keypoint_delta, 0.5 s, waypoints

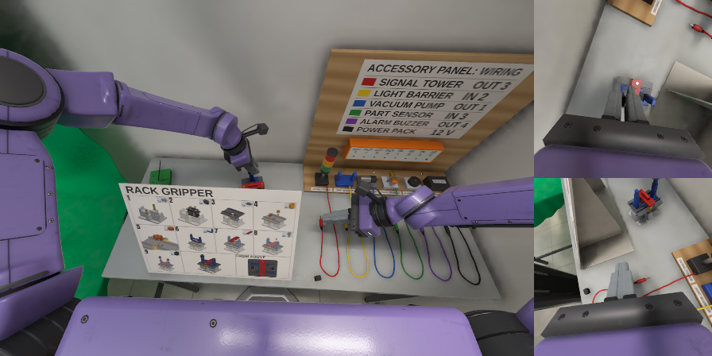R 169 550 218, -69 71 17, 24 0 97, 0. L -43 570 399, 34 94 5, 18 -1 -98, 12. Base. Head 1 58. Camera 1537, 0 84 54, 100 0 0

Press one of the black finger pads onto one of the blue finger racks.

R500500500499500495501500504 L503504500497501513501501489
